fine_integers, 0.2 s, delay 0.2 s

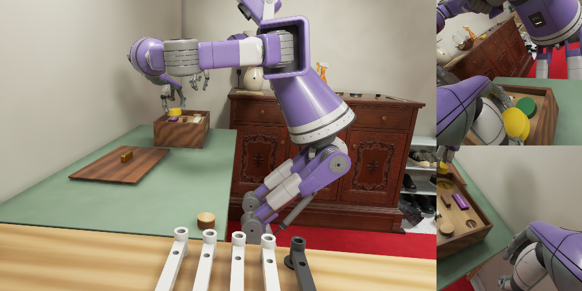R 400 -340 956, 0 1 -100, 88 47 0, 26, tips 15 26 124, 24 67 125, 6 68 125, -10 40 66. L 435 74 905, -11 1 -99, 66 75 -7, 47, tips 15 -15 124, 23 -77 125, 7 -78 125, -10 -42 56. Base. Camera 169 1154 1072, 8 -96 -27, -99 -9 4
40009,-33984,95599,-16210,-26852,-50,2591,1516,2634,12436,2369,6697,12535,638,6751,12521,-994,4005,6595,43480,7365,90533,-10683,-28420,490,4713,1530,-1512,12450,2349,-7688,12531,659,-7762,12501,-1000,-4210,5594,0,0,0

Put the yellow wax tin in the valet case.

39997,-33966,95586,-16205,-26849,-69,2597,1485,2606,12507,2393,6679,12574,636,6779,12563,-996,4004,6604,45202,5073,87035,-10177,-28554,687,3203,1623,-3074,12251,2286,-6897,12371,649,-6963,12336,-998,-4213,5586,-13,-4,-1
